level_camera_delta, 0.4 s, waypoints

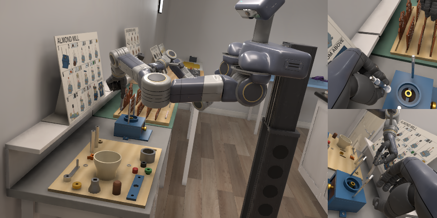R -31 333 1506, -27 85 -45, -39 -53 -75, 20, tips 15 30 124, 21 64 125, 4 64 125, -12 65 122, -28 67 109. L -135 358 1326, 31 93 21, 56 0 -83, 0, tips 2 -39 122, 17 -50 125, 6 -45 63, -10 -43 56, -22 -42 50. Base. Camera 549, 4 29 96, 99 -13 0

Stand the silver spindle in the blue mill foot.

R500500500500500500501t500500500i500500499m500501499r500500500l500501500 L524507515500558500500t514484496i503514494m500500500r500500500l501500500 B500500500
